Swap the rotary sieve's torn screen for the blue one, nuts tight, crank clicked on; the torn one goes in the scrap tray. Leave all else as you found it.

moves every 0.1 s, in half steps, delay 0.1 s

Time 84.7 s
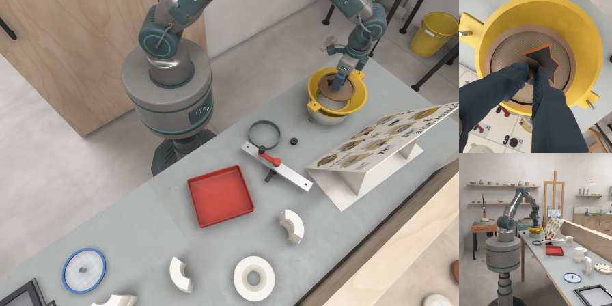C563 R594689417500600500560500580012e513577428

R408468422
R402490416498500501500
R400502415
R400510415
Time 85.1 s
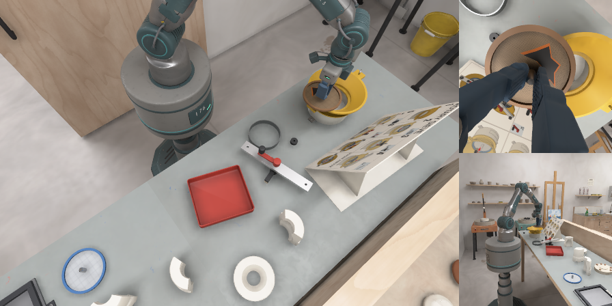C563 R575684400501600501560499580012e499567423

R401512415
R401512415
R399512413
R399512413
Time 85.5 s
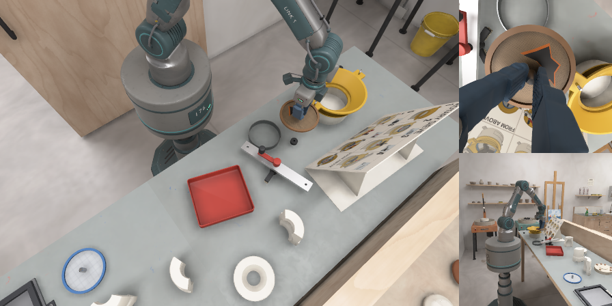C563 R554686382500600501560499580012e488562416

R400512415
R400512415
R399512416
R401512415
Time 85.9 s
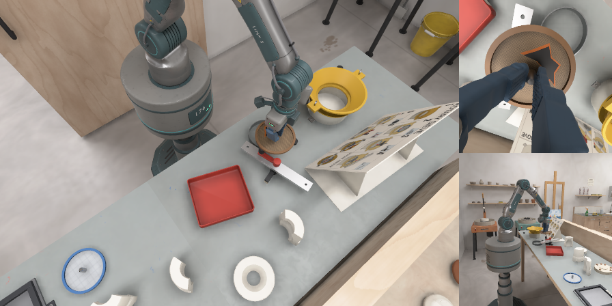C563 R533689364501600501559499580012e480560409

R400512415
R402514416
R402516416
R403524418
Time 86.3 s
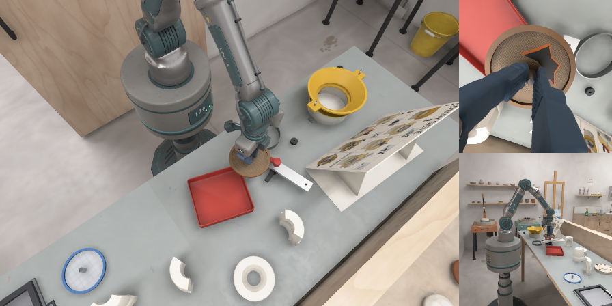C563 R513692346501600501559499580012e472560401

R407536420
R423554435
R443566451
R467558473
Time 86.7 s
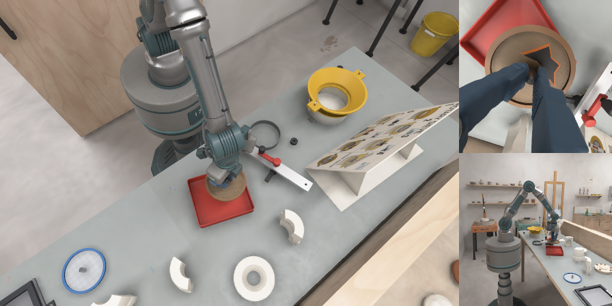C563 R495702330501600501560499580012e467565388

R487542490
R497524500
R498514501
hold
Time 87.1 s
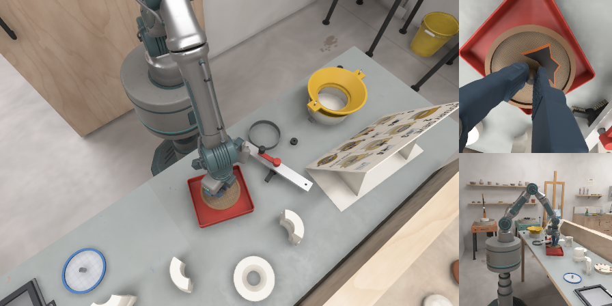C563 R492710327500600500559500580012e468570381

hold
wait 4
R501496504
hold
hold
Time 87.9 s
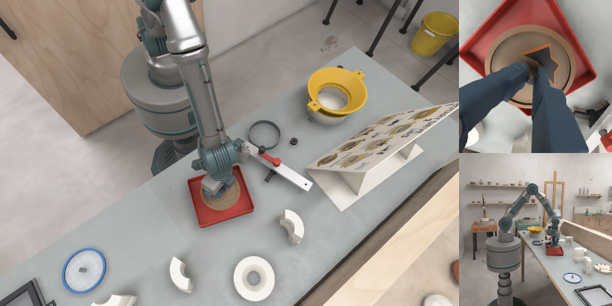C563 R492711327500600500560500580012e468570380

R500498503
hold
R500508503
R498526504
R497544502
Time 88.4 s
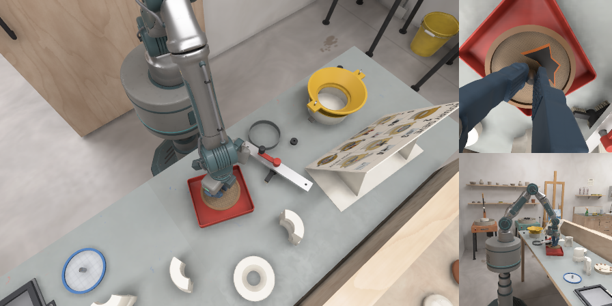C563 R492712327500600500560500580012e468571380

R497554502
R498546501
R500530503
R498516504
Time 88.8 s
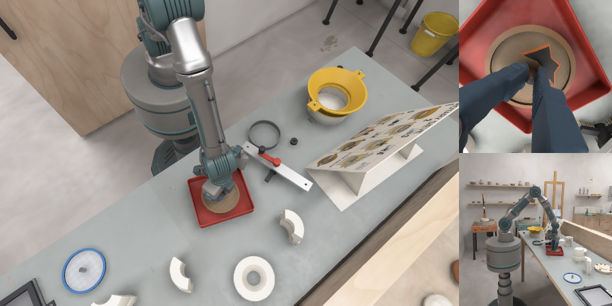C563 R492722327500600501560499580012e471577374

R498508504
R500504503
R500502503498500501500
hold
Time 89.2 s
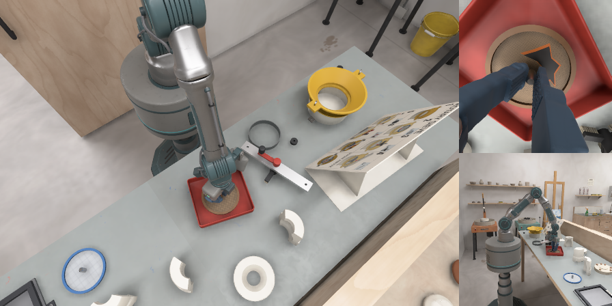C563 R491725327500600501560499580012e471578372

hold
R500500503498500501516
R500498503
R500496503
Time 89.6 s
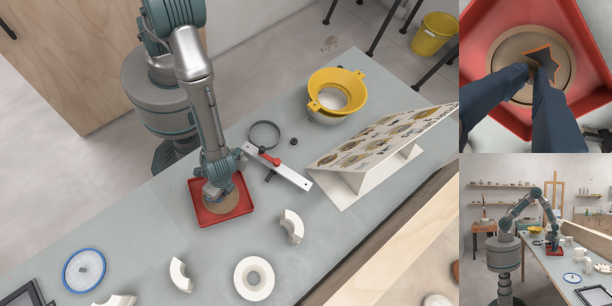C563 R491725327500600501560499580015e471578372

hold
hold
hold
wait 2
R501472504
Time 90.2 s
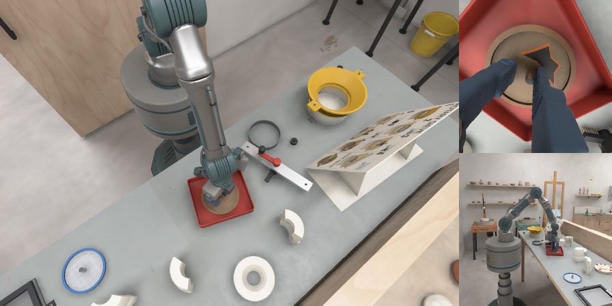C563 R492725327500600500560500580028e471578372

R499448506
R486436498
R465442484
R434460462
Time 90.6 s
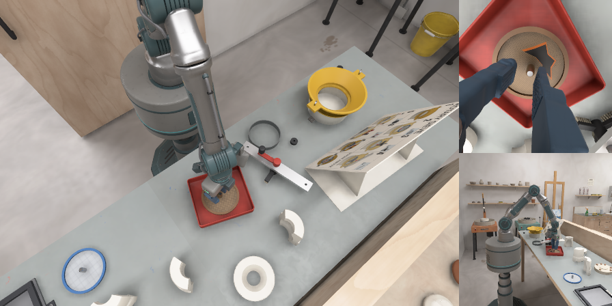C563 R491716328500600500560500580028e469573377

R406478448
R391492442
R390498441
R390502441
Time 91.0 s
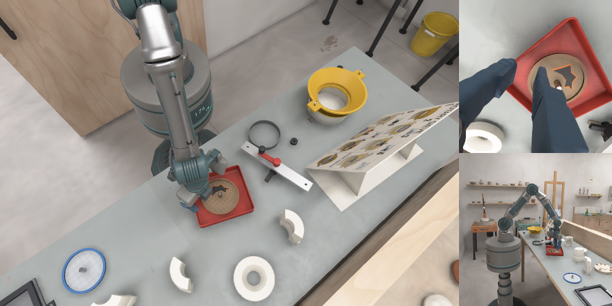C563 R473711317500600500560499580028e458572375

R388500439
R386500439
R387502440
R387502440
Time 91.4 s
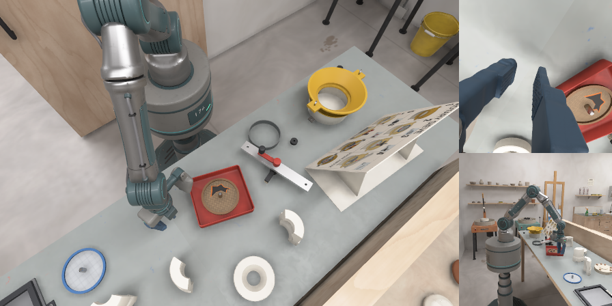C563 R449711303501600501560499580028e445577368

R388502439
R388500439
R388502439
R389502439
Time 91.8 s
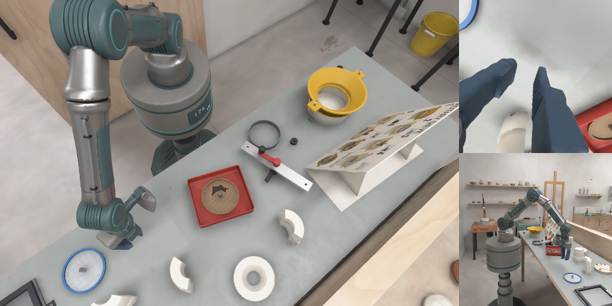C563 R425712290501600501560499580028e433585361

R390500441
R398500444
R411500452
R436500465
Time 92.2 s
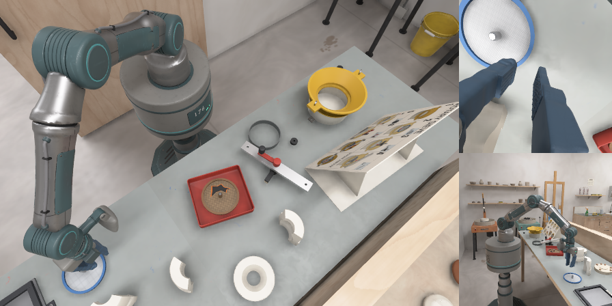C563 R402713276500600501560499580028e421597355

R459498479
R477498490
R486498495
hold
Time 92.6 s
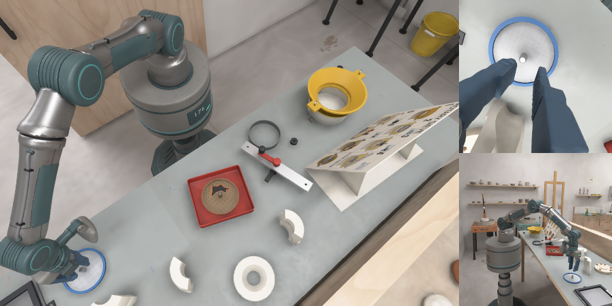C563 R392713271500600501560499580028e416604352

hold
hold
R492512499
R485530496
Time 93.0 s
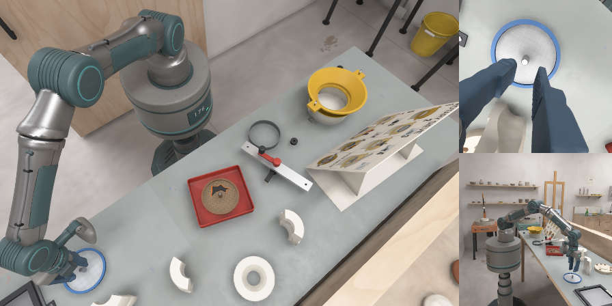C563 R391713270500600500560500580028e416604351

R484544495
R489546496
R494536499
R497520500
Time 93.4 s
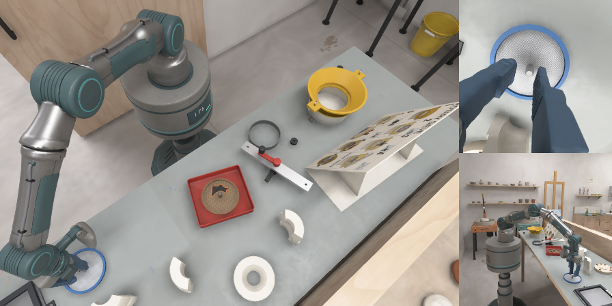C563 R388722269500600501560499580028e414611349

R498510501
R498506501
hold
hold
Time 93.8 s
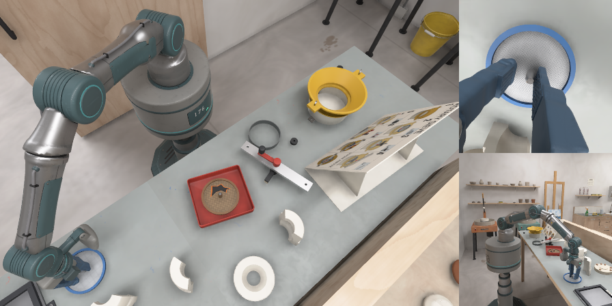C563 R388726268500600500560500580028e413614348

R500496503500500500472
hold
hold
hold
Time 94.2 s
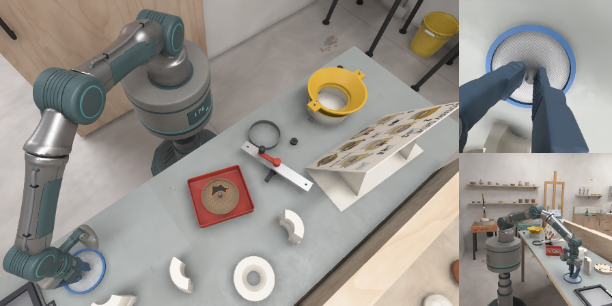C563 R388726268500600501560500580013e413614348

hold
hold
hold
hold
R502474503
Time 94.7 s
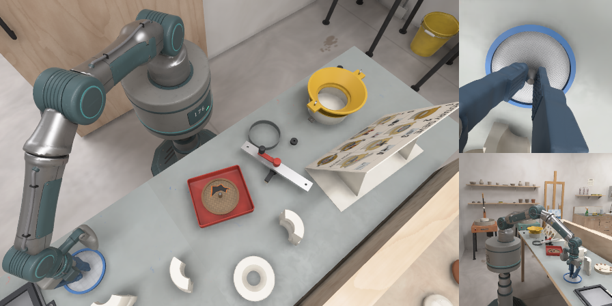C563 R388726268500600501560499580012e413615348

R509446508
R528420524
R551416541
R576430558
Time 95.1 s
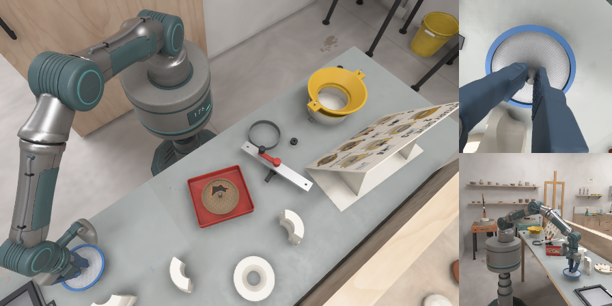C563 R392715271499600500560500580012e415606351

R592452568
R601470574
R604478577
R605482579
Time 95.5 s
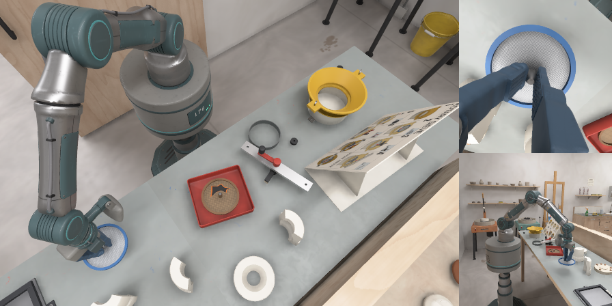C563 R412705285499600500560501580012e426587361

R605482579
R604484577
R604484577
R604484577
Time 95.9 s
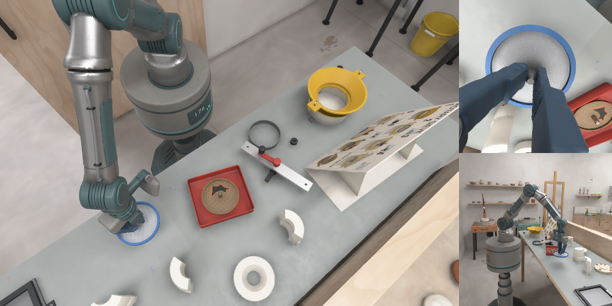C563 R434702301499600500560501580012e437574371

R604484577
R604484577
R605484579
R605484579
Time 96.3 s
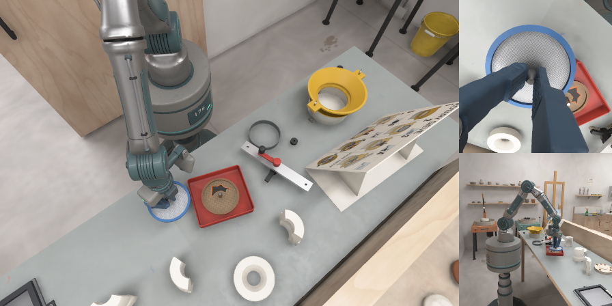C563 R456699317499600500560501580012e448566382

R605484576
R605484576
R604484577
R605482579
